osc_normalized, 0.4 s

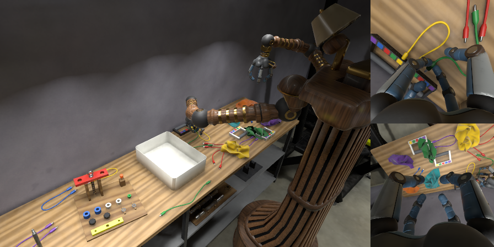R 561 -131 483, 5 -6 -100, 79 61 1, 60, tips 0 -40 179, 40 0 179, 0 39 179, -39 0 179. L 751 263 68, 1 -25 -97, -100 -6 1, 69, tips 0 55 179, 13 0 180, 0 -34 132, -15 0 180. Base. Camera -480 1331 1170, 66 -52 -54, -59 -81 5

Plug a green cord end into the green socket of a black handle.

[0.001, 0.000, 0.000, 0.000, 0.000, 0.000, 0.39, 0.000, 0.000, 0.000, 0.000, 0.000, 0.000, 0.000, 0.000, 0.000, 0.000, 0.000, 0.000, 0.153, -0.047, -0.138, -0.043, -0.017, 0.087, 0.29, 0.000, 0.000, 0.000, 0.000, 0.000, 0.000, 0.000, 0.000, 0.000, 0.000, 0.000, 0.000, 0.000, 0.000, 0.000]
